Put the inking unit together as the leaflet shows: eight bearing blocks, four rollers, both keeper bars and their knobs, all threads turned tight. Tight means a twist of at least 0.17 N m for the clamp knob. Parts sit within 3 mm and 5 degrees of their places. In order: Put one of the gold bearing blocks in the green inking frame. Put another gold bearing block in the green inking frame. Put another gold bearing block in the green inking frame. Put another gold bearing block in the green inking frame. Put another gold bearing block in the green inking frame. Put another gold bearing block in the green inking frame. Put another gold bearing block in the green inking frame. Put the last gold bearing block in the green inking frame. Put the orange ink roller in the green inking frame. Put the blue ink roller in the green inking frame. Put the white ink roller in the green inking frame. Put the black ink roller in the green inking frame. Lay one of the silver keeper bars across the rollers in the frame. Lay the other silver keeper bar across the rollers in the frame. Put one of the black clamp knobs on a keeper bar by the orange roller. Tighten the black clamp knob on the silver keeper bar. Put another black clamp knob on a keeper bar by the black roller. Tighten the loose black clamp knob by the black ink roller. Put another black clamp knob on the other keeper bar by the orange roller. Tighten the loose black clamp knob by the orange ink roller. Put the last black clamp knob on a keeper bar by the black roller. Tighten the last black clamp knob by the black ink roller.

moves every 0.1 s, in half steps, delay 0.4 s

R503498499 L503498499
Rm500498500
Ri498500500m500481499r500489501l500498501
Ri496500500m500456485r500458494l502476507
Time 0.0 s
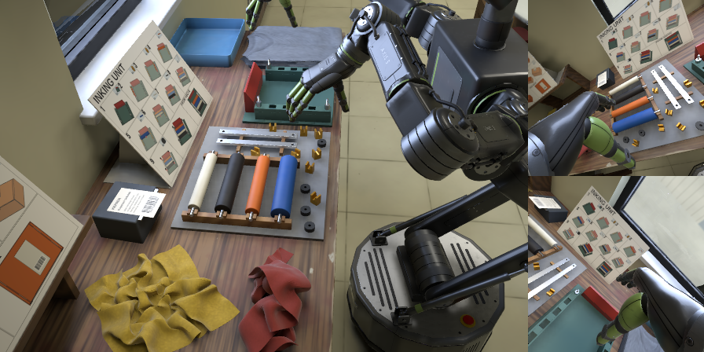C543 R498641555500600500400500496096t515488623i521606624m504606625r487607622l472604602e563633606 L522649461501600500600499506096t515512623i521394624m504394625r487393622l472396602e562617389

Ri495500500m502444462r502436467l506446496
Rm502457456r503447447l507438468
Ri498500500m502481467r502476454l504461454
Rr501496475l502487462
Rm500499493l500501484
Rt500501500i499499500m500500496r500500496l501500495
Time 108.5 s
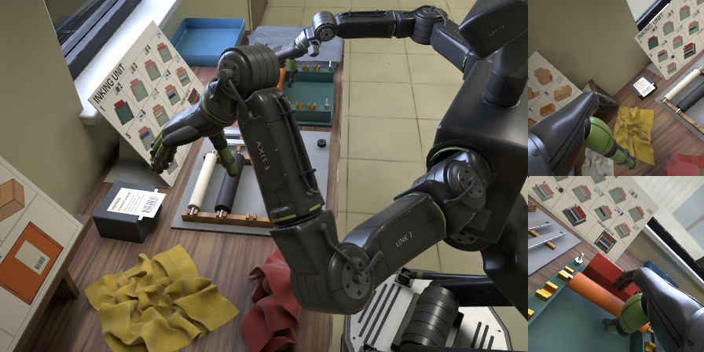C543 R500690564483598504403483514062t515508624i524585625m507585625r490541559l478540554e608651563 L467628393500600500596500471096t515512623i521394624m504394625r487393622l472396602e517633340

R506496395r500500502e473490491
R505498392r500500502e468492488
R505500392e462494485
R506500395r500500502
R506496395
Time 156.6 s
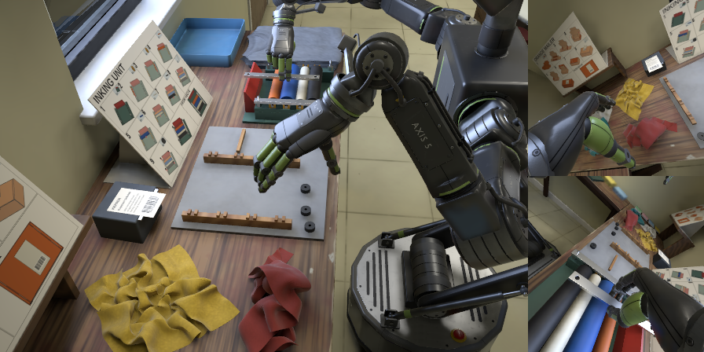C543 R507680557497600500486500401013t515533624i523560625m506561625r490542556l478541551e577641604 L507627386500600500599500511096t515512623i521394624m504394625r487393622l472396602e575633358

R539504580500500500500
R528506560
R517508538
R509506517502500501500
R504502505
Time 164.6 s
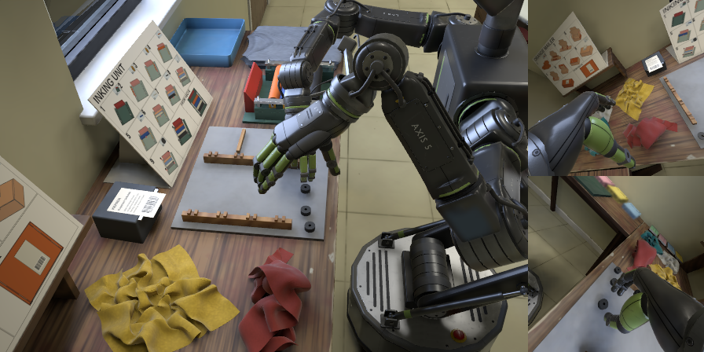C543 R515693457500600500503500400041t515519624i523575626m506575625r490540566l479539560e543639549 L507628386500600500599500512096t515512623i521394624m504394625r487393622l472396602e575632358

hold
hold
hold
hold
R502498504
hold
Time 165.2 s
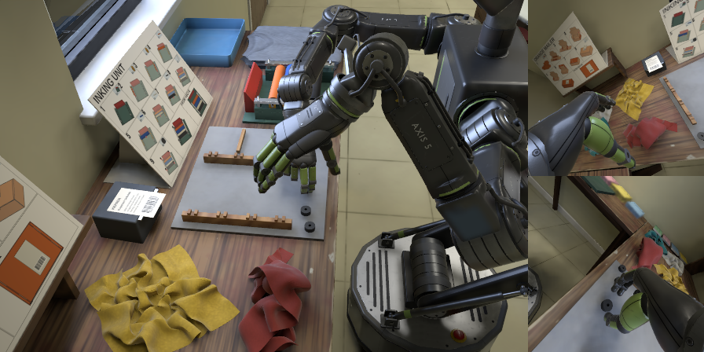C543 R514696457499600500504500400041t515519624i523575626m506575625r490540566l479539560e543641549 L507628386500600500599500511096t515512623i521394624m504394625r487393622l472396602e575632358

R502496504
hold
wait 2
R502510501t500505500i500495500m501495500
R502522501
R503526502i500495500m500495500
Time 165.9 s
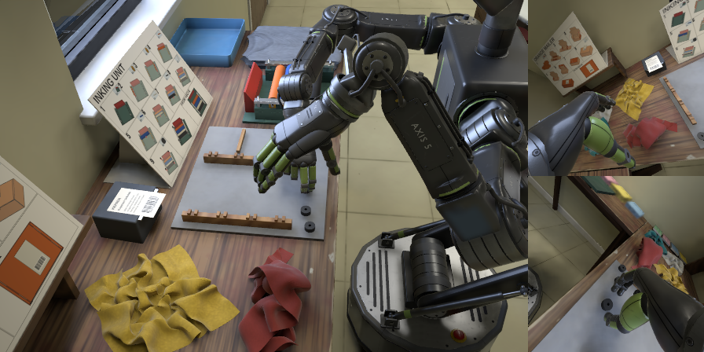C543 R515696457499600500504500400041t515519624i523575626m506575625r490540566l479539560e543641549 L507628386500600500599500511096t515512623i521394624m504394625r487393622l472396602e575632358

R503520502t500503500i500494500m500495500
R502514501t500503500i500495500m500495500
R502508501t500503500i500494500m500495500
Rt500504500i500494500m500495500
Rt500504500i500494500m500495500
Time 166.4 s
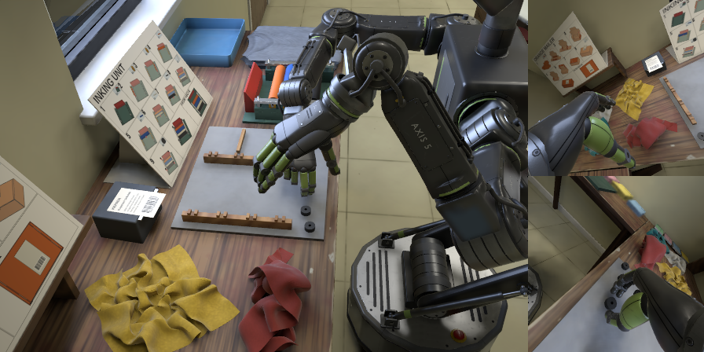C543 R515701457499600500504500400030t515524624i523569626m506569625r490540566l479539560e542644549 L507628386500600500599500511096t515512623i521394624m504394625r487393622l472396602e575632358

Rt500504500i500494500m500495500
Rt500499500i500499500m500494500
R501494503t500505499i500497499m500498499l500500499e501490498
R501476503t501512497i499495498m500497498r500500498l500500497
R501452505t501515496i499494498m500497497r500500497
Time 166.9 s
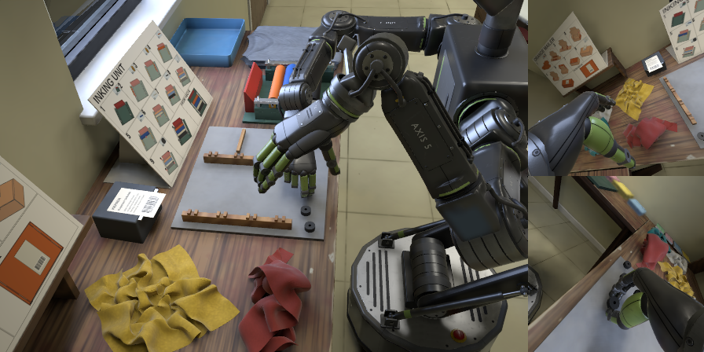C543 R515703457499600500504500400020t515527624i524562626m506563626r490540566l479539560e542645549 L507628386500600500599500511096t515512623i521394624m504394625r487393622l472396602e575632358

R497426517500498500500t501511497i499495498
R492414534t501511498i499493498m499494498r500500497l501501498
R481426561500498500500r500500497l501501498e512468539
R473448582t501512497l501501498e513482549
R466470594500498500500t501514496i499492497r500500497l500500498e515498555
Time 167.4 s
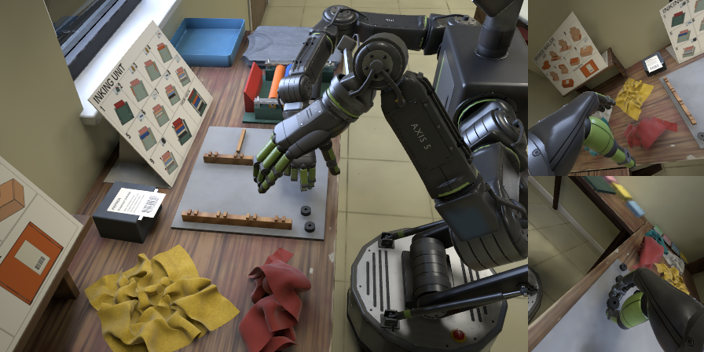C543 R514694459499600500505500400017t515529624i524561626m507562625r490540563l479539557e543640550 L507628386500600500599500511096t515512623i521394624m504394625r487393622l472396602e575633358

R465488600t501515495m500493497l500500498e514508552
R467496601501498498500r500501497l500500498e517512551
R467498601501496498500l500501498e516512544
R465496600r500501498l500501498e516510540
R465496600500498500500e513510533
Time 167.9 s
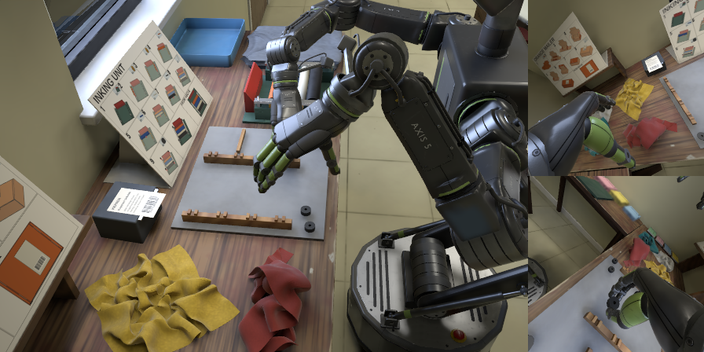C543 R506681480499600500506500400016t515529624i524560625m506561625r490540559l479540554e547637564 L507628386500600500599500511096t515512623i521394624m504394625r487393622l472396602e575633358

R467496601500498500500e512506528
R467498601500498500500t502515496r500501499
R465496600500498500500
R465496600502498501500
R467498597502498501500r499502499
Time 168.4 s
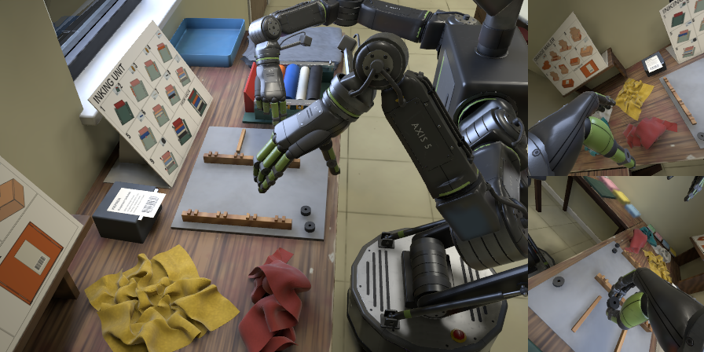C543 R498681504500600500509500400016t515529624i524560625m506561625r490541557l478541551e550639573 L507628386500600500599500511096t515512623i521394624m504394625r487393622l472396602e575633358

R472500588e498498496
R478504566500498500500
R487504543502496501500
R495504520
hold
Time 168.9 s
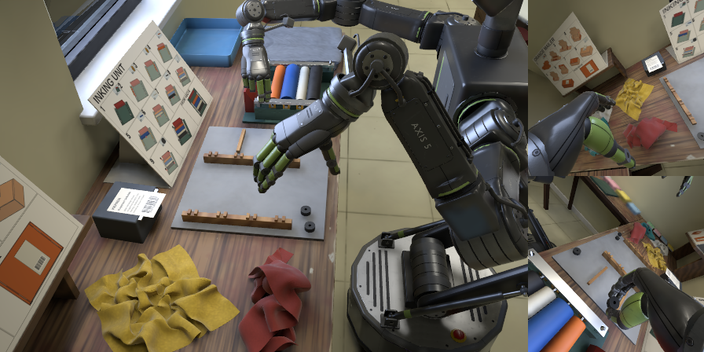C543 R488681533500600499510499401016t515529624i524560625m506561625r490543556l478541551e552641578 L507628386500600500599500511096t515512623i521394624m504394625r487393622l472396602e575633358

hold
hold
R502504501
R503508499
R503506499
R501502503
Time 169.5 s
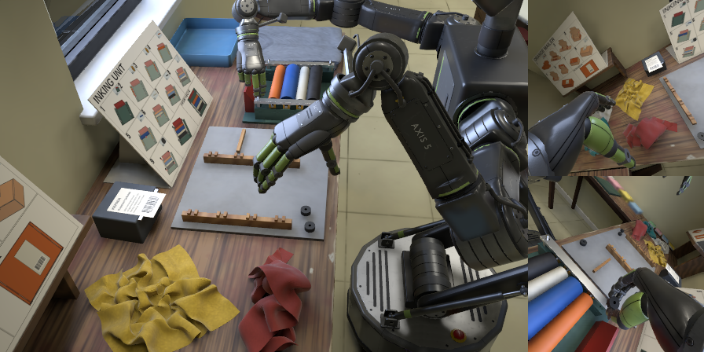C543 R486682538499600500512500401016t515529624i524560625m506561625r490543556l478541551e552641576 L507628386500600500599500511096t515512623i521394624m504394625r487393622l472396602e575633358

R502500501
hold
hold
R503500502
R503502502
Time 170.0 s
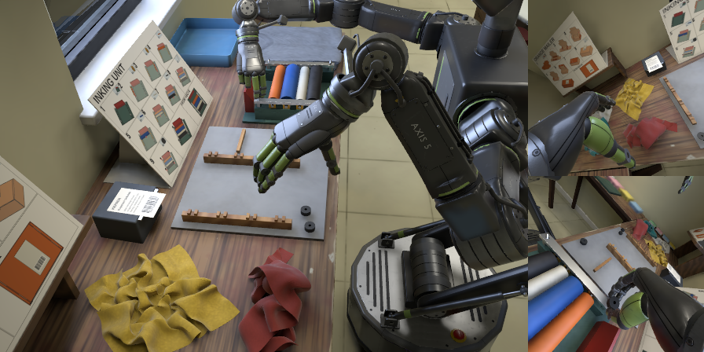C543 R486684538499600500512500401016t515529624i524560625m506561625r490543556l478541551e552642576 L507628386500600500599500511096t515512623i521394624m504394625r487393622l472396602e575633358

R502504501
hold
hold
hold
R502500504499504502500t502517495i497490497m500492497
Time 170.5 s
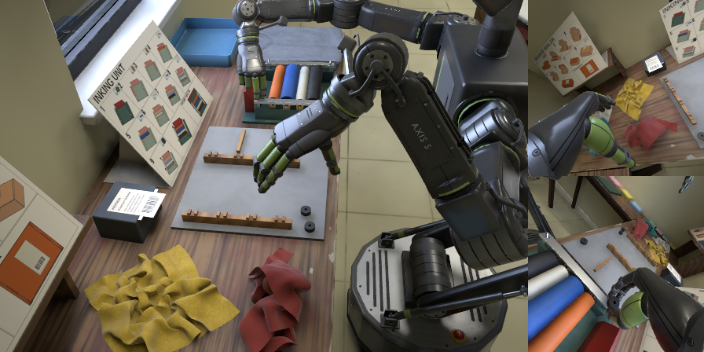C543 R486684538499600500512500401016t515529624i524560625m506561625r490543556l478541551e552643576 L507628386500600500599500511096t515512623i521394624m504394625r487393622l472396602e575633358

R502504504499512502500t502518495
R502504504500534500500
R503500502498556499500e537494556
R502500504500580500500
R502500504500596500500e557468565
R503500502497594501500
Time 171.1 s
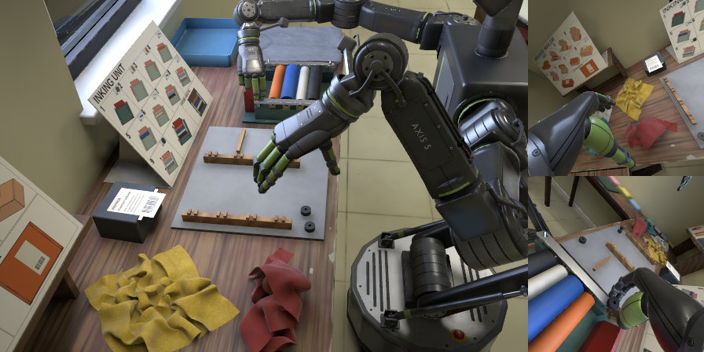C543 R486685538499600500505500400016t516529624i523560626m506561625r490543556l478541551e554643581 L507628386500600500599500511096t515512623i521394624m504394625r487393622l472396602e575633358

R503500502497584501500e539452529
R502500501499580502500
R502500501500578500500
R503500502500578500500
R503500502500578500500e493466480
